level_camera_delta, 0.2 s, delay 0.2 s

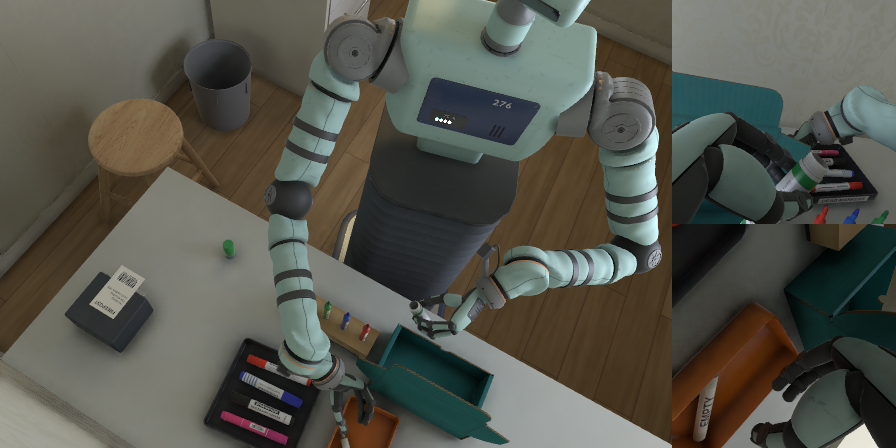R 132 1098 141, 18 50 -85, 80 43 42, 31, tips 12 17 105, 18 61 106, 3 61 105. L 243 963 317, -82 53 21, 25 0 97, 16, tips 13 -24 105, 17 -52 106, 3 -53 105. Base. Camera 1181, 8 89 45, 100 -9 0

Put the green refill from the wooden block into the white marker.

R467446518500500500501t500500500i500500500m501500500 L500500500500500500485t503481493i500516494m500504498 B500500500
